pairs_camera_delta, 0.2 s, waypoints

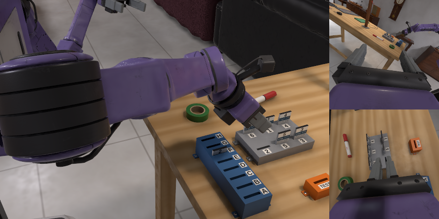R 204 27 719, 64 44 63, 37 54 -75, 16. L -111 -344 1130, 73 45 -51, -65 24 -72, 94. Camera 547, 1 -81 -58

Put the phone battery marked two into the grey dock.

R: position x=-80 y=+37 z=-9 rotation rx=+0.3 ry=+0.4 rz=-0.6 | L: position x=+0 y=+0 z=+0 rotation rx=+0.0 ry=-0.8 rz=-0.5
